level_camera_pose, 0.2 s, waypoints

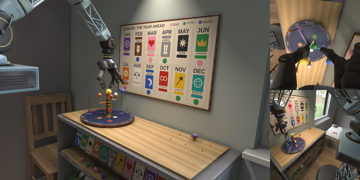R -179 199 1342, 0 100 1, 68 0 73, 33, tips 0 -29 176, 30 123 158, 0 27 178, -30 123 158. Camera 1301, 1 16 99, 100 -5 0
R455550586500600501568500573033t500500500i500500500m500500500r500500500

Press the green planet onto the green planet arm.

R455550586500600501568500573038t500495501i500501499m500505501r500501498
